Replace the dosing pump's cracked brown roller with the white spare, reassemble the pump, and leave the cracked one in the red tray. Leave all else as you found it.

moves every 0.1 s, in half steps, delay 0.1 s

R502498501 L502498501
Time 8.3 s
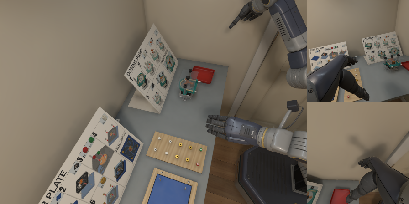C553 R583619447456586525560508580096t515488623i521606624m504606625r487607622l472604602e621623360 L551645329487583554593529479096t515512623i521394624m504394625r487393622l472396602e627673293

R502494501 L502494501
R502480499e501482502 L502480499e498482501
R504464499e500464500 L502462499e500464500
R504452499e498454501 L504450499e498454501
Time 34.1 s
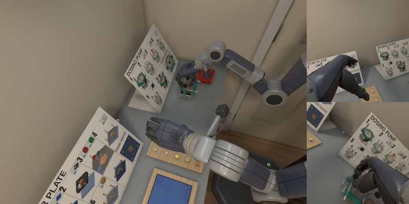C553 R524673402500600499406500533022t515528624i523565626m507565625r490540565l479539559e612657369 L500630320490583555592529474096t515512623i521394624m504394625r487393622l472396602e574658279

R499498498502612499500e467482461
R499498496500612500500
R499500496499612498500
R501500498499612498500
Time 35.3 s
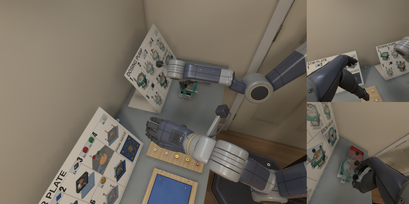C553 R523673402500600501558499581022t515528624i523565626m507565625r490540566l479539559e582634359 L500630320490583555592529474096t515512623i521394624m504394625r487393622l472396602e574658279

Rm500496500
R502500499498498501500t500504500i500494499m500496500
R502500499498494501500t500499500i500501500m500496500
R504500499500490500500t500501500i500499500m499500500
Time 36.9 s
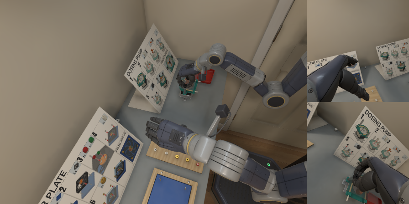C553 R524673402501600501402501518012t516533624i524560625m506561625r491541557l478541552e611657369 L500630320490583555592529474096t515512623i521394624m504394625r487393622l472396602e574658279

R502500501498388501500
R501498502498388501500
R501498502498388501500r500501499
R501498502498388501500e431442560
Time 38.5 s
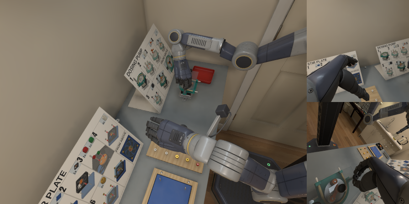C553 R523673402500600500518500402014t515532624i524561626m506561625r490543556l478542551e582628396 L500630320490583555592529474096t515512623i521394624m504394625r487393622l472396602e574658279

R502500499500542500500t500497500i500502500
R504500499500570500500t500498500m500502500
R504500499500596500500t500499500i499501500
R504500499500608500500i499502500r500500501l500500501
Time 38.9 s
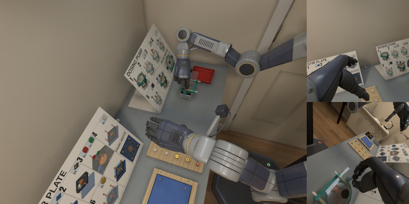C553 R523673402500600500469500405019t516529624i524563626m506563624r490542556l478542551e590640390 L500630320490583555592529474096t515512623i521394624m504394625r487393622l472396602e574658279

R504498499500610500500m500501501r500498503l501498503e557564435
R504498499500610500500t500499500i500501500m500501501r500499506l500499503
R504498499500612500500m500501501r500499504l501498505
R504498499500612500500m500501500
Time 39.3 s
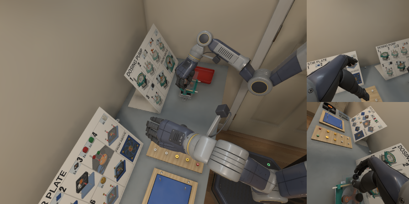C553 R523673402500600500414500450021t516529624i523565626m506564625r490541560l478540554e600651379 L500630320490583555592529474096t515512623i521394624m504394625r487393622l472396602e574658279

R504498499500612500500r500500502l500500503
R501498498500612500500l500500502
R499498498500610500500r500500502l500500502
R499498498500610500500r500500502e492494461
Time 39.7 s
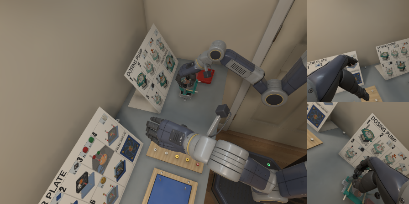C553 R524673402500600500405500531021t516529624i523565626m506565625r490541563l478539558e612657369 L500630320490583555592529474096t515512623i521394624m504394625r487393622l472396602e574658279

R499498498500612500500r500500502
R501500496499612498500r500500502
R501500498499612498500
R499498498501614498500
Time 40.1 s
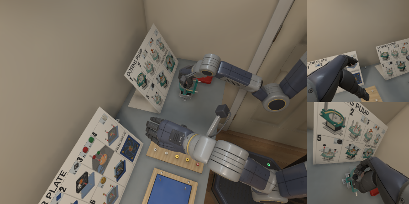C553 R524673402499600499468500595021t516529624i523565626m506565625r490541566l478539559e604653360 L500630320490583555592529474096t515512623i521394624m504394625r487393622l472396602e574658279

R499498498501614498500
R500498500499612498500
R502496501500606500500
R502496499500570500500
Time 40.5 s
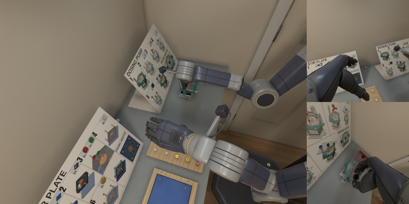C553 R523673402500600500548500588021t516529624i523565626m506565625r490541566l478539559e585637358 L500630320490583555592529474096t515512623i521394624m504394625r487393622l472396602e574658279

R504496499500528500500
hold
hold
hold
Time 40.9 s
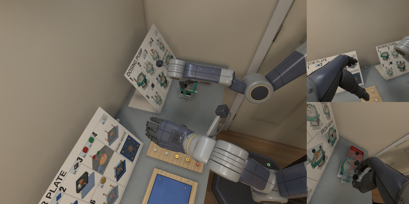C553 R523673402500600500559500581021t516529624i523565626m506565625r490541566l478539559e582634358 L500630320490583555592529474096t515512623i521394624m504394625r487393622l472396602e574658279

hold
R501500502500498500500t499504500i500494500m500495500
R502500501500496500500
R504500501500494500500t500504500i500494500m500495500
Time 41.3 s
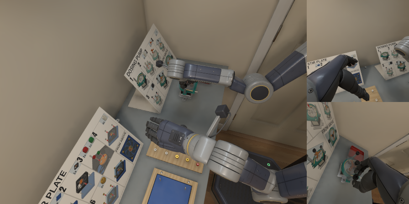C553 R523673402500600500558500582016t515531624i523561626m506562625r490541566l478539559e583634358 L500630320490583555592529474096t515512623i521394624m504394625r487393622l472396602e574658279

R504500499500490500500t500499500i500498500m500495500
R502498499500476500500t500501500i500498499m500499500
R502500499500456500500t500505499i500496499m500499499
R502500499498428501500t500510497i499494498m500497498r500500497l501500498
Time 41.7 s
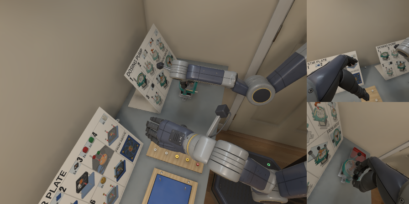C553 R523673402500600500541500591014t515531625i524560626m506560626r490541566l478539559e587639358 L500630320490583555592529474096t515512623i521394624m504394625r487393622l472396602e574658279

R504500499498402501500
R504498501501390502500t500507498r500500497l501500497
R504498499501388502500t500508498i499494498m500496498r500500497
R504498501500390500500t500509498i499493498l500500498
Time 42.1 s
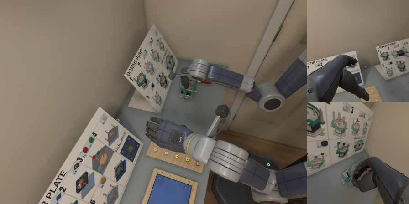C553 R524673402500600499466500594013t516532624i524560626m506560625r490540562l479539556e604653360 L500630320490583555592529474096t515512623i521394624m504394625r487393622l472396602e574658279

R502498501500390500500t500510497m500495498r500500497l500500498
R502500501500388500500t499510497l500501498
R504500501500388500500r500501497l500501498e512508528
R502498501500388500500i498492497l500501498
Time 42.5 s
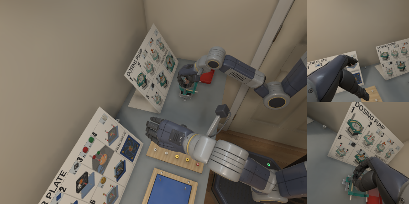C553 R524673402501600500412501547012t516533624i524560626m507560625r490540559l479540554e611657366 L500630320490583555592529474096t515512623i521394624m504394625r487393622l472396602e574658279

R502498501498388501500
R502498501498388501500r499501498l500501498
R502498501498388501500
R502498501498388501500
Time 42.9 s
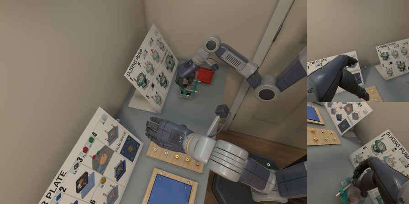C553 R523673402500600501410501457012t515532624i524559625m507560625r490542557l478541551e603653376 L500630320490583555592529474096t515512623i521394624m504394625r487393622l472396602e574658279

R501498502498388501500
R501498502498388501500e432432562
R501498502500390500500
R500498500500392500500
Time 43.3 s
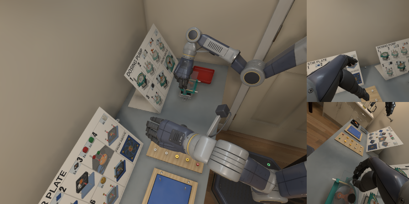C553 R523673402500600500472500404012t515532624i524559625m507559625r490542556l478542551e589640389 L500630320490583555592529474096t515512623i521394624m504394625r487393622l472396602e574658279

R502498499500398500500
R502496501500434500500
hold
R502498501501496502500
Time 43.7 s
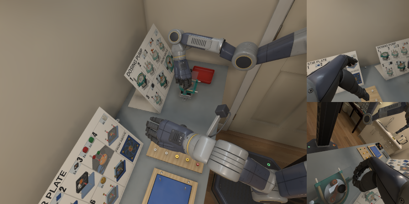C553 R523673402501600499521499402012t515532624i524559625m507560625r490542556l478542551e582628395 L500630320490583555592529474096t515512623i521394624m504394625r487393622l472396602e574658279

hold
hold
R502498499502504499500t500508498i499495499m499496499r500501499
R500498500502510499500t500503499i500498499m500498499r500501500
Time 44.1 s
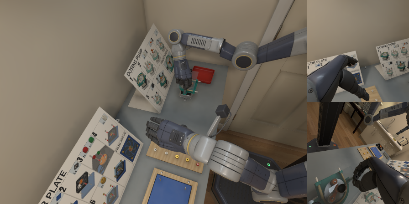C553 R523673402500600500521500402012t515532624i524560626m506560625r490542556l478542551e582628395 L500630320490583555592529474096t515512623i521394624m504394625r487393622l472396602e574658279

R502498499500526500500t500499500i500501500m500501500r500499500
R502498499500544500500t500498500i500502500m501502500r500499500
R502498499500574500500t500497500i499503500m500503500
R502500499502598499500t500497500
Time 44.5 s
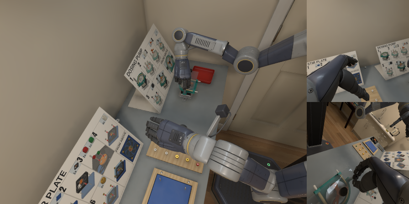C553 R523673402500600500496500400017t515531624i524562626m507562626r490541556l478542551e584632394 L500630320490583555592529474096t515512623i521394624m504394625r487393622l472396602e574658279

R506500498500608500500t500499500
R506498498500612500500e559566434
R504498499500612500500i500502500m500502500r500499502l500499502
R502500499500612500500r500499506l500499503
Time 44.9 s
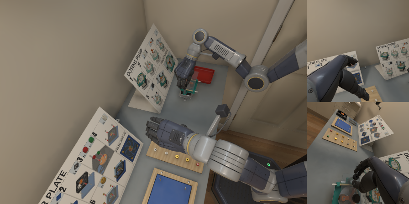C553 R524673402500600500424500435020t515529624i523564626m506564625r490541556l478541551e597648382 L500630320490583555592529474096t515512623i521394624m504394625r487393622l472396602e574658279

R502500499500612500500t500499500r500499505l501497504
R502498499500610500500l501499505
R501498498502610499500r500500502
R501498498502612499500r500500502l500500503e515506457
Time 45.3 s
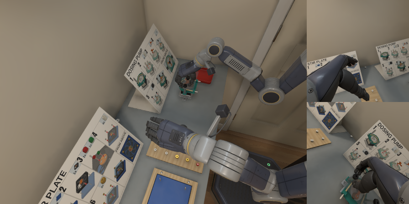C553 R524673402501600500403501522022t515528624i523565626m507566625r490540562l479539557e611657369 L500630320490583555592529474096t515512623i521394624m504394625r487393622l472396602e574658279

R501498498500612500500r500500502
R499498496500612500500r500500502l500500502
R499500498502612499500r500500502
R499498498502612499500r500500502
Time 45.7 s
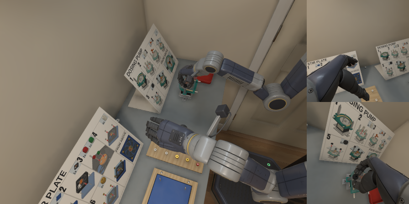C553 R524673402500600500442500582022t515528624i523565626m507566625r490540564l478539559e609656363 L500630320490583555592529474096t515512623i521394624m504394625r487393622l472396602e574658279

R501498498499612498500
R501498498499614498500
R500498500499614498500
R501496502500604500500
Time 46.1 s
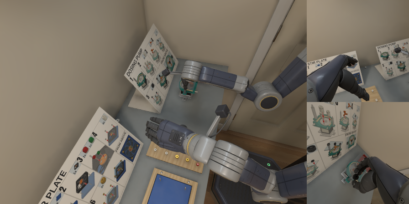C553 R523673401500600500523500597022t515528624i523565626m507566625r490540566l478539560e594645357 L500630320490583555592529474096t515512623i521394624m504394625r487393622l472396602e574658279

R502496499500564500500
R504496499500522500500
R504498501500504500500
hold
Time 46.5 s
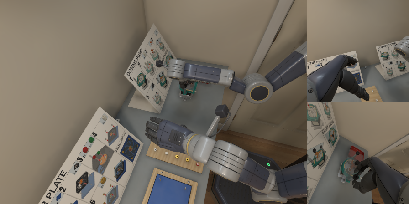C553 R523673402500600500558500581022t515528624i523565626m507566625r490540566l478539560e582634358 L500630320490583555592529474096t515512623i521394624m504394625r487393622l472396602e574658279

hold
Rt500503501i500495500m500495500
R502500501500498500500t500504501i500494500
R502500501500494500500t500505500i500494500m500495500
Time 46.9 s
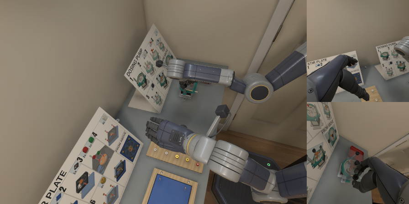C553 R523673402500600500558500581017t515530625i523562626m507562626r490540566l478539560e582634358 L500630320490583555592529474096t515512623i521394624m504394625r487393622l472396602e574658279

R504498499500488500500t500506500i500493500m500494500
R504498499500474500500t500504499i500498499m500499499
R502500499498456501500t500508498i499496498m500497498r500500499l501500499
R502500499498428501500t500512496i499494497m499496497r500500497l501500497
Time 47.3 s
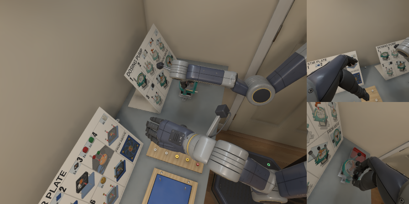C553 R523673402500600500541500591014t515532625i524560626m507561625r490540566l479539559e587639357 L500630320490583555592529474096t515512623i521394624m504394625r487393622l472396602e574658279

R504500499501404502500t500513496m499494498
R504500501501392502500r500500497l501500497
R504498501500388500500r500500497l501500498
R504498501500388500500i498493498l500500498e566542522
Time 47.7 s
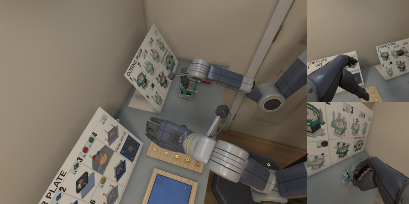C553 R523673401500600499466501594012t516533625i524560626m506560625r490540562l479539556e603653360 L500630320490583555592529474096t515512623i521394624m504394625r487393622l472396602e574658279

R504500501500388500500r500500497l500500498
R505500503500388500500
R505500503500388500500m500494497r500501497l500501498
R503500503498390501500
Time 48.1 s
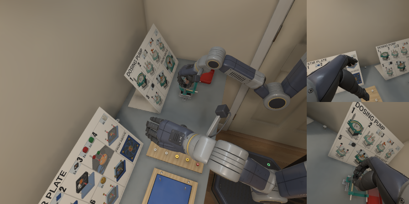C553 R524673401501600501407500537012t516533624i524560626m506560626r490540559l479540554e611657366 L500630320490583555592529474096t515512623i521394624m504394625r487393622l472396602e574658279

R503500503498390501500
R503498503498388501500t499511497r500501499l500501498
R501498502498388501500
R501498502498388501500
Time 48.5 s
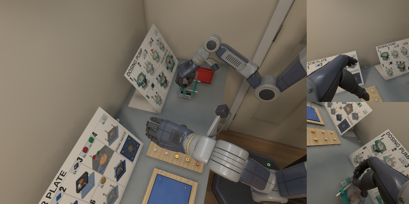C553 R524673402500600501406501467012t516533625i524560626m506560625r490541557l478541552e606655373 L500630320490583555592529474096t515512623i521394624m504394625r487393622l472396602e574658279

R501498502498388501500m500495498r499501499e430442562
R501498502498388499500
R501498502498388499500
R501498502500390500500
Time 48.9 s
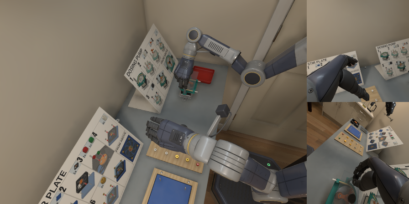C553 R523673402500600500471500404012t516532625i524559626m506559625r490542556l478541551e589640389 L500630320490583555592529474096t515512623i521394624m504394625r487393622l472396602e574658279

R501498502500396500500
R501496502499434498500
R502496501499476498500
hold
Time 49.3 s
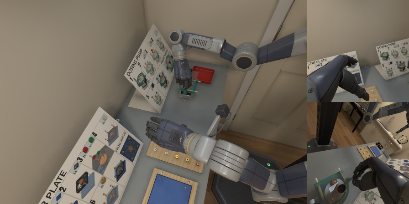C553 R523673402500600500521500402012t516533625i524560626m506559625r490542556l478541551e582628395 L500630320490583555592529474096t515512623i521394624m504394625r487393622l472396602e574658279

hold
R502498499499504498500t499507498i499496499m500498499
R500498500499510498500t500501500i500499500m500499500
R502498499500526500500t500499500i500501500m500501500
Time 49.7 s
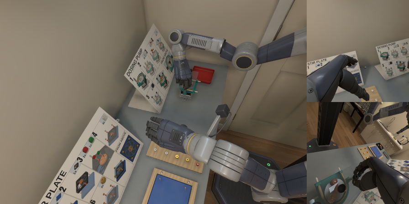C553 R523673402500600500520500402013t516532625i524560626m506560625r490542556l478541551e582628395 L500630320490583555592529474096t515512623i521394624m504394625r487393622l472396602e574658279

R502498499500544500500t500497500i500503500m500502500
R502498499499574498500t500496500i500504500m500504500
R502498501499598498500t500496500i500505500m500504500r500499502l500499501
R506498500500610500500t499498499i500503499r500499504l500499503e554574440
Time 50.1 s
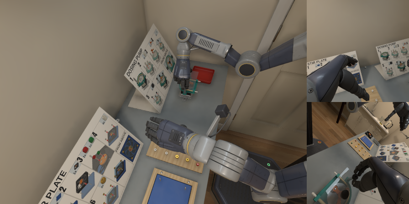C553 R523673402500600500477500403020t516529625i524564626m506563625r490542556l478541551e587636392 L500630320490583555592529474096t515512623i521394624m504394625r487393622l472396602e574658279

R506498500500612500500
R504498499500612500500r500499506l501499505
R502498499500612500500t500501500i500499500
R502498499500612500500m501501500r500500504l500500503
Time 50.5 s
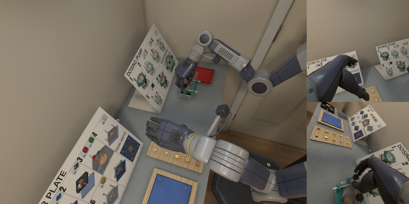C553 R524673402501600500412500452023t515527624i524566625m506565625r490540562l478540556e600651379 L500630320490583555592529474096t515512623i521394624m504394625r487393622l472396602e574658279

R502498499500612500500r500500502l500500502
R501498498500610500500r500500502e535514453
R501498498502610499500l501500501
R501498498502612499500l501500501
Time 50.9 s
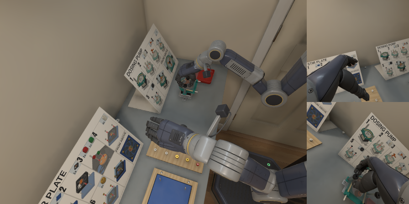C553 R524673402500600500409501542022t515528624i524565625m507566625r490540566l478539558e612657366 L500630320490583555592529474096t515512623i521394624m504394625r487393622l472396602e574658279

R499498498500612500500
R499498498500612500500
R499500498501612498500
R501500498501614498500
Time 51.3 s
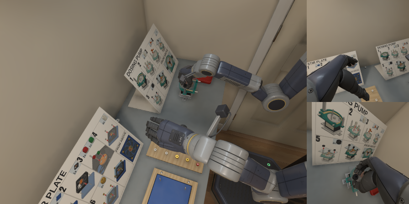C553 R524673402499600499460500592022t515528624i524565625m507566625r490540566l479539559e607654361 L500630320490583555592529474096t515512623i521394624m504394625r487393622l472396602e574658279

R501498498499614498500
R500496500500612500500
R501496502500604500500
R502496499500564500500
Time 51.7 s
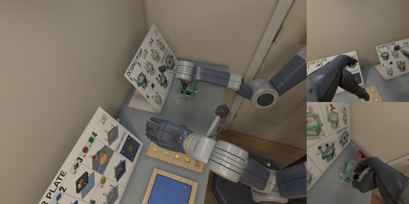C553 R523673402500600500550500587022t515528624i524565625m507566625r490540566l479539559e585636358 L500630320490583555592529474096t515512623i521394624m504394625r487393622l472396602e574658279

R504496499500524500500
R504498501500504500500
hold
Rt500504500i500496500m500496500
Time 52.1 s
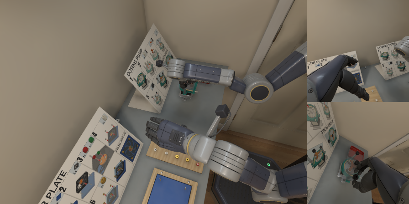C553 R523673402500600500559500581022t515528624i524565625m507566625r490540566l479539559e582634358 L500630320490583555592529474096t515512623i521394624m504394625r487393622l472396602e574658279

Rt500505500i500495500m500495500
R502500499500498500500i500495500m500495500
R502500501500494500500t500499500i500495500m500495500
R504500501500488500500t500501500i499499500m500499500
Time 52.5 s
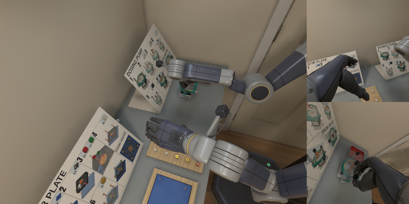C553 R523673402500600500557500582015t515531625i524560626m507561626r490540566l479539559e583634358 L500630320490583555592529474096t515512623i521394624m504394625r487393622l472396602e574658279

R504500499500476500500t501508498i499498499m499498499r500500499
R502500499498458501500t501514496i499496498m499497498r500500497l500500497
R502500499498428501500t501515495i499493497m499495497
R504498501500402500500r500500497e575568494
